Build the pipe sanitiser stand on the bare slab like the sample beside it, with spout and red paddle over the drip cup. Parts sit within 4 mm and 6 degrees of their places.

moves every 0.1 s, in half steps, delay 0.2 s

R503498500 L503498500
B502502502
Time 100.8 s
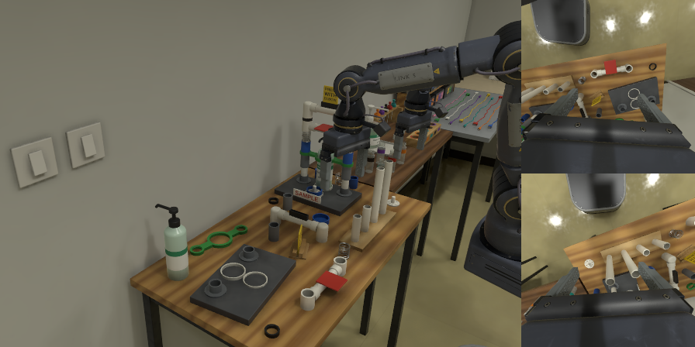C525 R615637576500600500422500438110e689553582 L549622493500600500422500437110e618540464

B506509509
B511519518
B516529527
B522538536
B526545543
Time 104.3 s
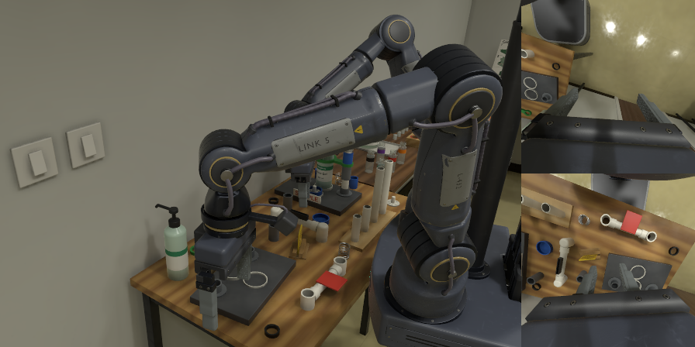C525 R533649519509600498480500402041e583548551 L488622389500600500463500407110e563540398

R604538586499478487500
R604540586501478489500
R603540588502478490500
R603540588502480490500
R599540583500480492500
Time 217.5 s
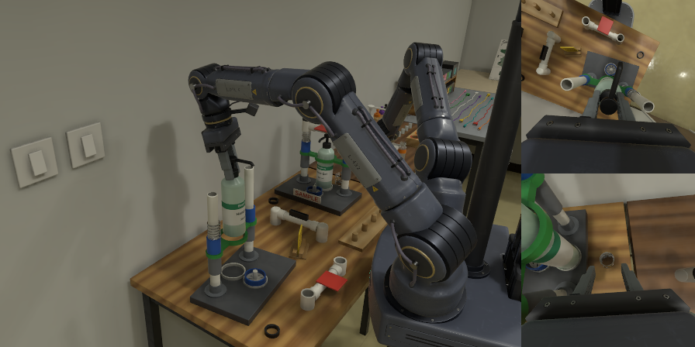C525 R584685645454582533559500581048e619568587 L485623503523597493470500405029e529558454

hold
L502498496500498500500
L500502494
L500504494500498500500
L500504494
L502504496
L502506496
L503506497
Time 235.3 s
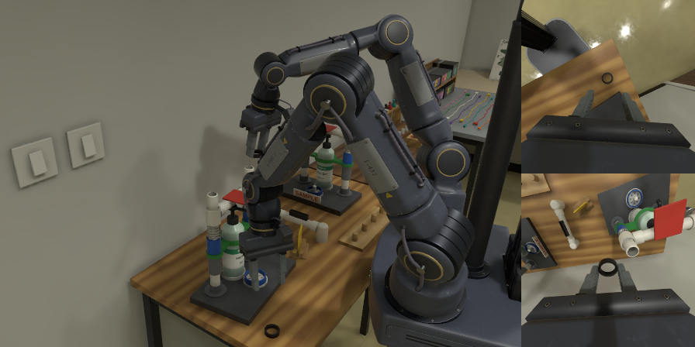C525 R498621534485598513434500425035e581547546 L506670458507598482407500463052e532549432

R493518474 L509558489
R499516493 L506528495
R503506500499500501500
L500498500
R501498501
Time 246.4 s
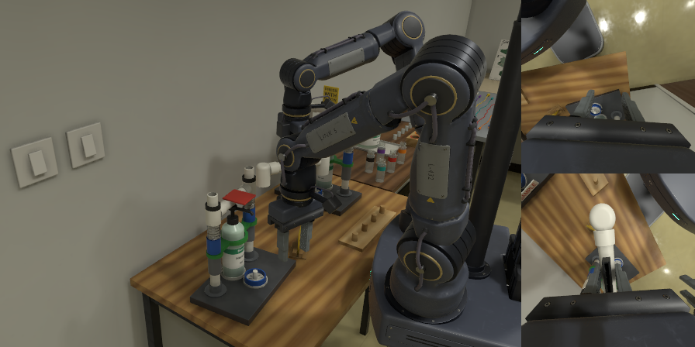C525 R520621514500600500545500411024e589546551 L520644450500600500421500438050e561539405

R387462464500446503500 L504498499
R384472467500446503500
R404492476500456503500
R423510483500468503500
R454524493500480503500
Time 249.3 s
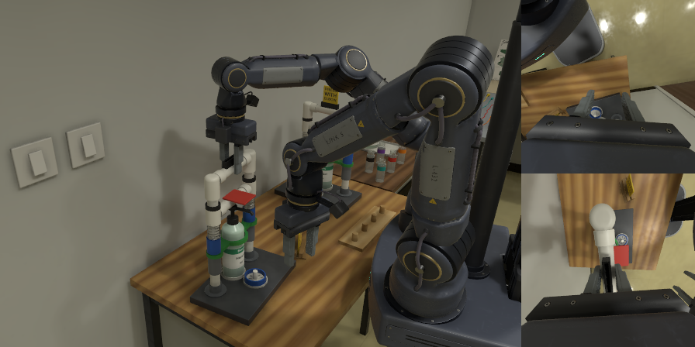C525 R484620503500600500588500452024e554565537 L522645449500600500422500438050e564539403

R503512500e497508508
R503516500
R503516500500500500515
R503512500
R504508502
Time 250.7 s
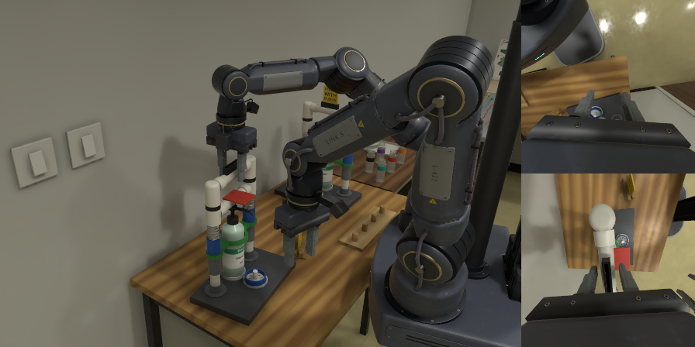C525 R484624503500600500588500452039e554566538 L522645449500600500422500438050e564538403

R508440503
R531448523496496501500
R560462549491490505500
R585486571487484506500
R599510578484482506500
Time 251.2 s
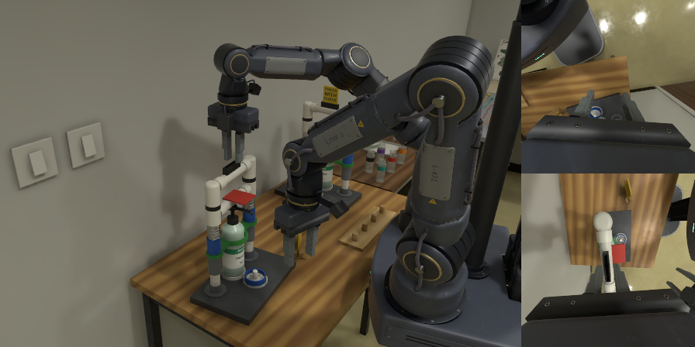C525 R485613503500600499588500453020e557562538 L522645449500600500422500438050e564538403

R598544573486484505500e607476592
R589572563488486505500
R579598555490488504500
R567608545490488501500
R557616540492490500500
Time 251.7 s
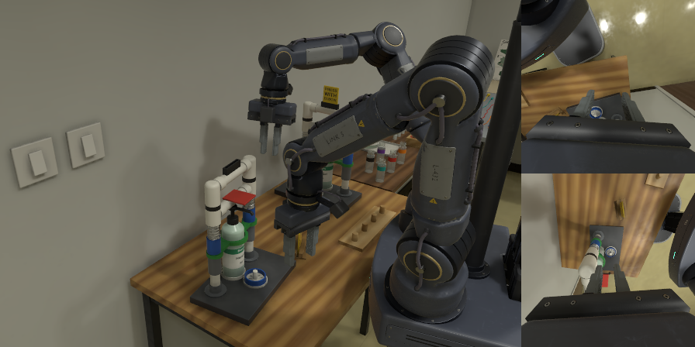C525 R509618522494599487594501466020e583553561 L522645449500600500422500438050e564538403

R555624537493492501500
R549622534494494503500
R549626531494492503500
R544624528494492503500
R538616525496494501500e483552544
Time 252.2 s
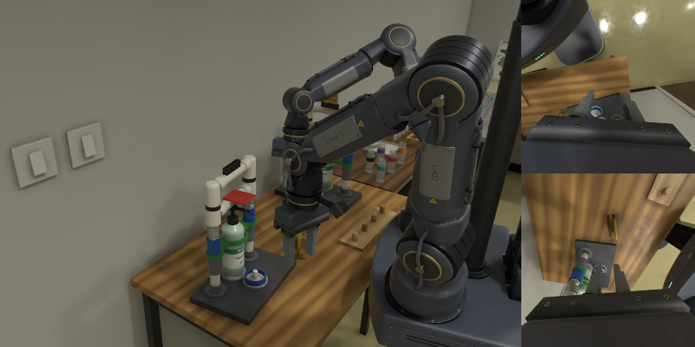C525 R522645531494598480596500473020e592557571 L522645449500600500422500438050e564538403

R529590517496496501500e483546534
R517558507e485530519
R508528500
hold
hold
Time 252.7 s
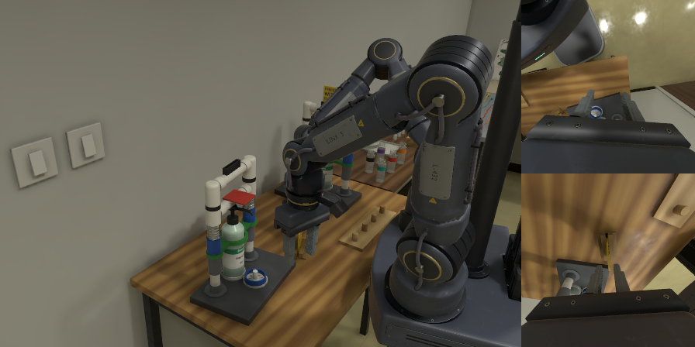C525 R532674538494596474598500478020e589567580 L522645449500600500422500438050e564538403

hold
hold
R500498500
hold
R499498499
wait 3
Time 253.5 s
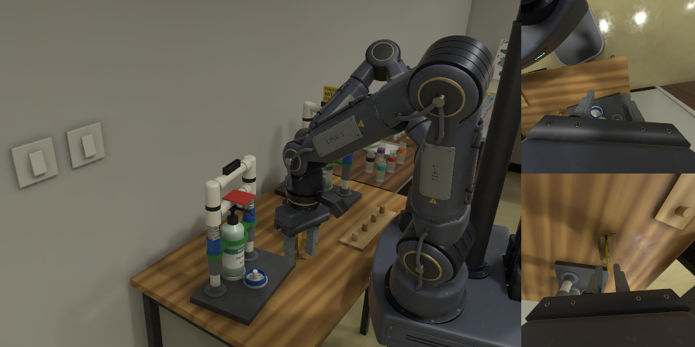C525 R532675538494597475598500478020e588568580 L522645449500600500422500438050e564539403

R502518496
R500540492
R499552487
R498546489500500500480
R499532490
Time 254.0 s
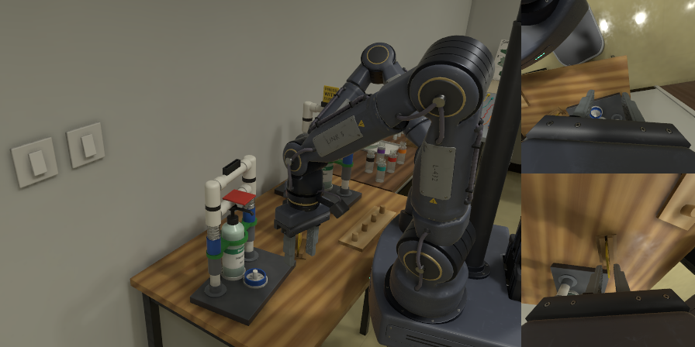C525 R531680537494597475598500478020e585570580 L522645449500600500422500438050e564539403

R500514494
hold
hold
hold
hold
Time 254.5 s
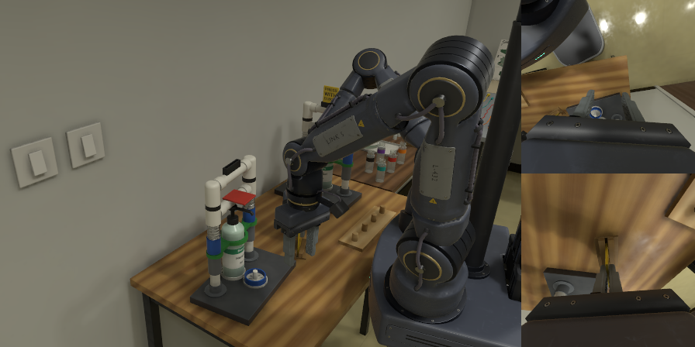C525 R531686535494597475598500478003e580574580 L522645449500600500422500438050e564539403

hold
R501480499
R500460497
R493438493501502504500
R484422482501504507500
R471402467501506510500
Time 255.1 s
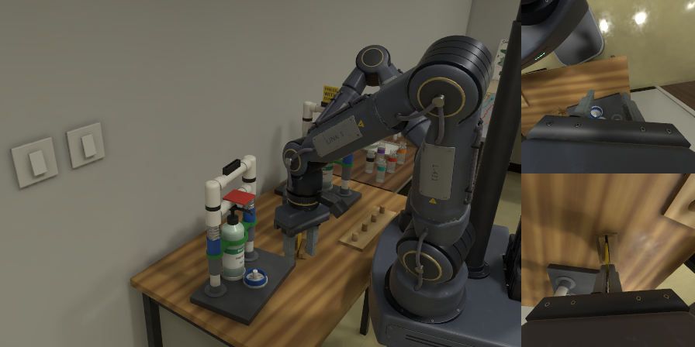C525 R531681535494597475598500478003e582572580 L522645449500600500422500438050e564539403

R460388455501508513500
R456380448499510514500
R456374445499510517500
R459374445499510514500e527460465
R460376447499510514500
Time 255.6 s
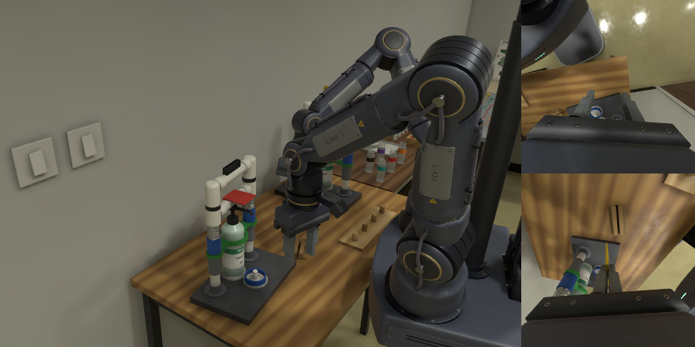C525 R522655525482595476595511471003e590558572 L522645449500600500422500438050e564539403

R459376445501510513500
R459380448501510513500
R455378449501510513500
R447382450501510516500
R433388452502512520500
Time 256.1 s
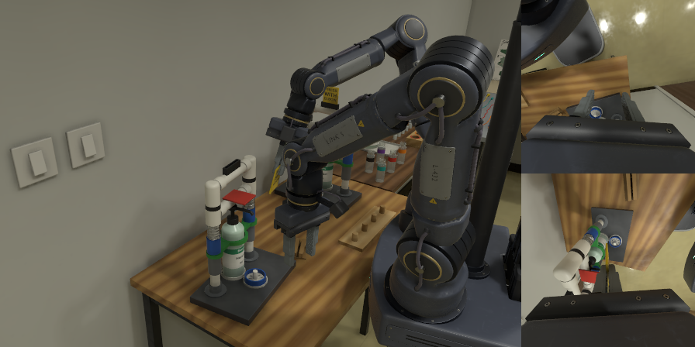C525 R511623512469593479590522463003e595549562 L522645449500600500422500438050e564539403

R422402457503514521500
R415432468503514521500
R419462479502514520500
R447496491501510513500
R476514497501504507500
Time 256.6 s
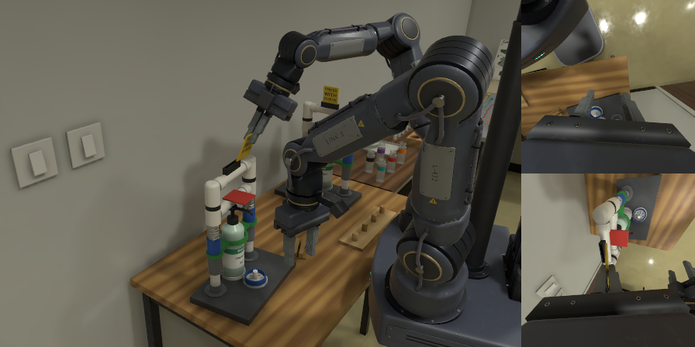C525 R492599501452587485581537454003e587547553 L522645449500600500422500438050e564539403

R496514501
R501506501
hold
hold
hold
hold
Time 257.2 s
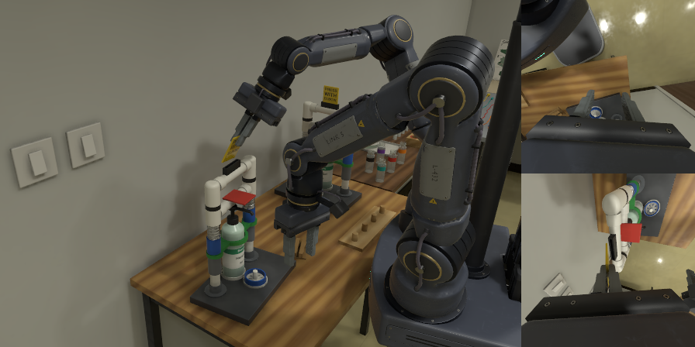C525 R486601501448585487578540452003e583548551 L522645449500600500422500438050e564539403

hold
R506498500
hold
R503498500
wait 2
R504500499
R507502499
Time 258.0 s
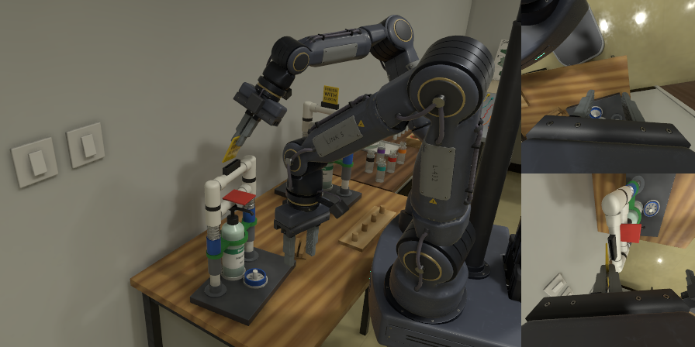C525 R487601501448585487578540452003e583548551 L522645449500600500422500438050e564539403

R507504499
R509506498
R509508498
R510506496
R507504499497500497500
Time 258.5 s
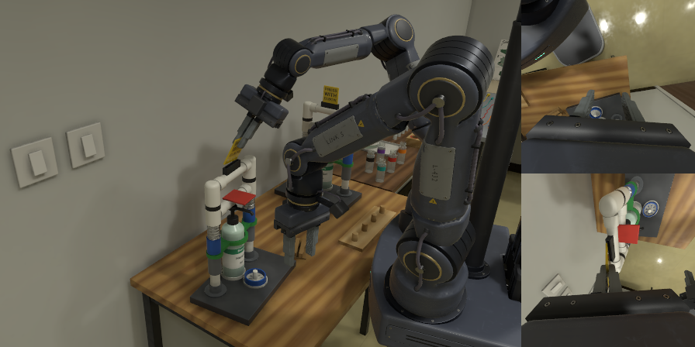C525 R487602500448585487578540452003e583548551 L522645449500600500422500438050e564539403

R503500503496500493500
R497498505494498487500
R497498505492498485500
R497498505491498487500
R498498507491498487500
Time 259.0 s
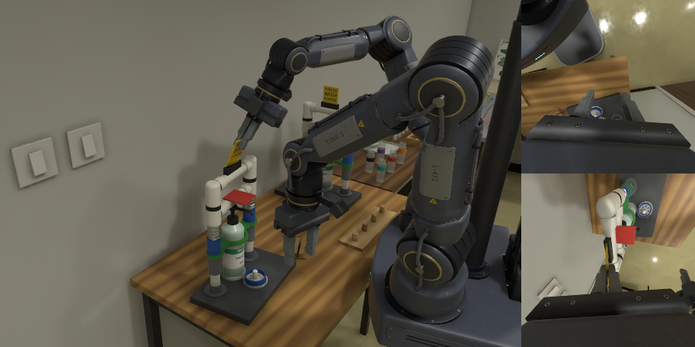C525 R488603501454587484581534451003e582549551 L522645449500600500422500438050e564539403

R498498507492498485500
R497500505492498485500
R497500505492498485500e470522505
R496500504494498484500
R494502503497498484500
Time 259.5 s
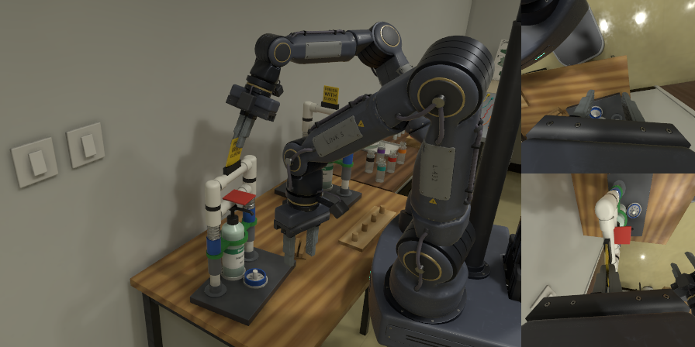C525 R487603502466591477585519451003e576553553 L522645449500600500422500438050e564539403

R494502500498498483500
R497504500499498484500
R499502501499500490500
hold
R503498500
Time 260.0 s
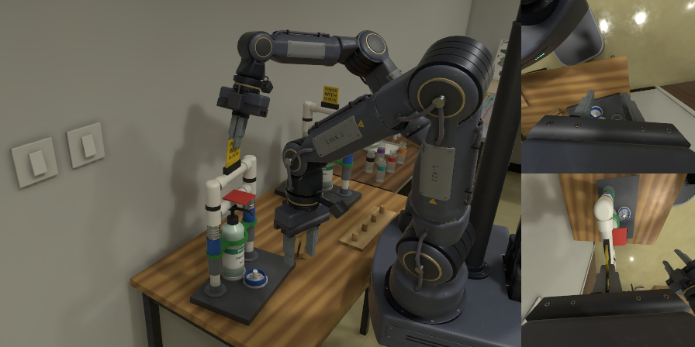C525 R485604503479594474587506452003e568558551 L522645449500600500422500438050e564539403

hold
hold
R500500500502500496500
R497504497505498490500
R497506494506498489500
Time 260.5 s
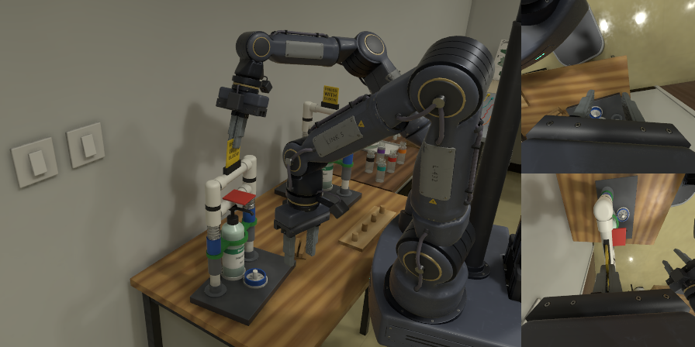C525 R485604503480594474587505451003e567558551 L522645449500600500422500438050e564539403

R497506494508500490515
R501504499
R503506500500500497500
hold
hold
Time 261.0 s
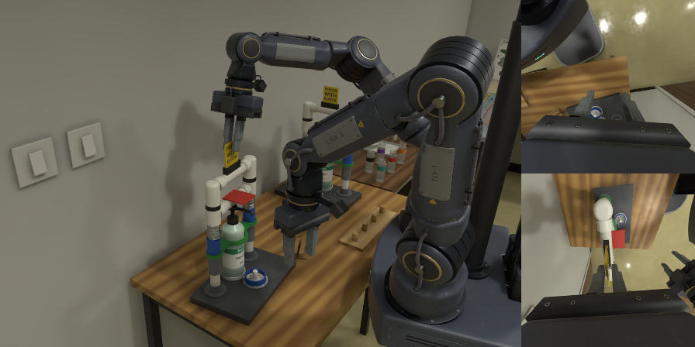C525 R484606502487597478588501452018e562561546 L522645449500600500422500438050e564539403

hold
hold
hold
R501494501
R504478504
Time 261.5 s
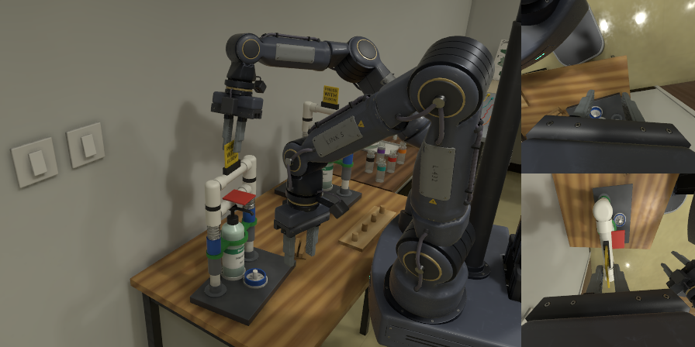C525 R484606502488597477588500452018e562561547 L522645449500600500422500438050e564539403

R508458509
R511442512
R519446515
R554476521
R592514528
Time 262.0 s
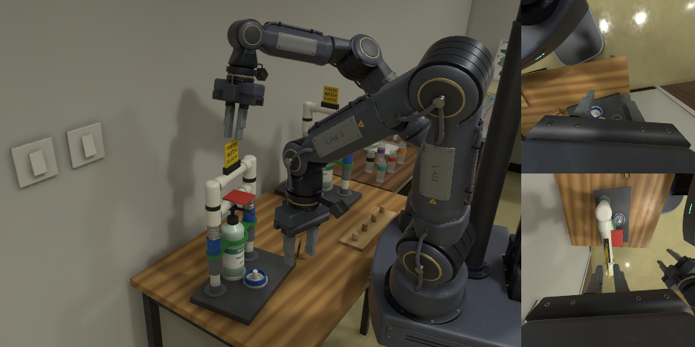C525 R485597504488597477588500452018e563559546 L522645449500600500422500438050e564539403

R615546529
R619566525500498500500e610466557
R621574521e610470541
R621574518e609470523
R621574518
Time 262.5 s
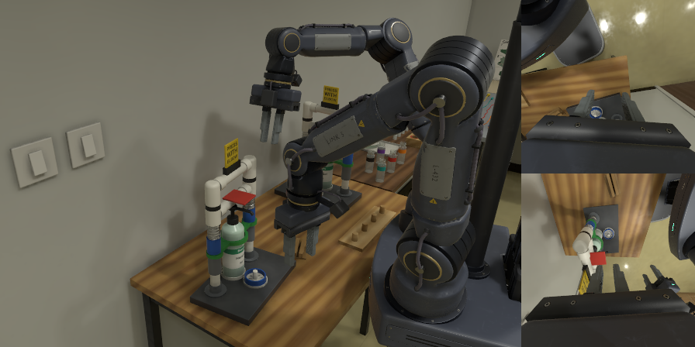C525 R509606510487596477588501452018e584551557 L522645449500600500422500438050e564539403

R619574516
R619570516
R611562516
R588544515
R558526510
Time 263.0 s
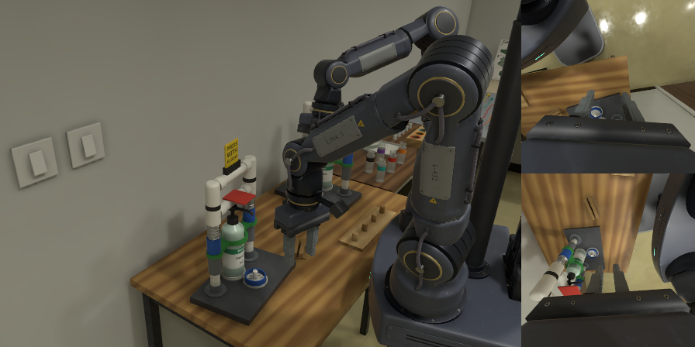C525 R539624515487596477588501453018e612543557 L522645449500600500422500438050e563538403

R528510507
R510504502
hold
hold
hold
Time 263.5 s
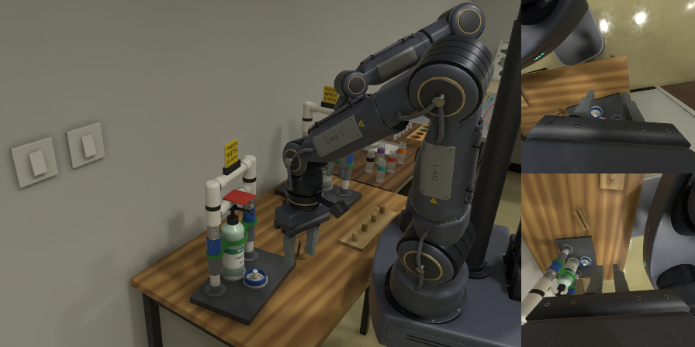C525 R549629517488597477588500453018e624540549 L522645449500600500422500438050e563538403

hold
hold
hold
hold
hold
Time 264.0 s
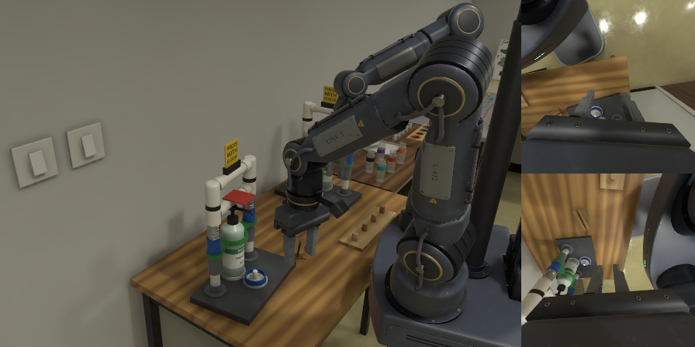C525 R549629516488597477588500453018e624540550 L522645449500600500422500438050e563538403

hold
hold
hold
hold
hold
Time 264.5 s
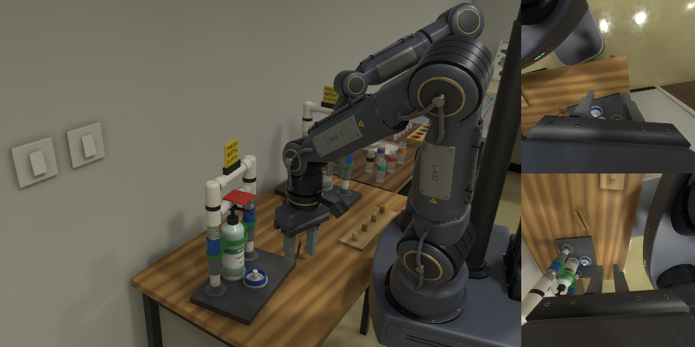C525 R549629517488597477588500453018e624540550 L522645449500600500422500438050e563538403

done
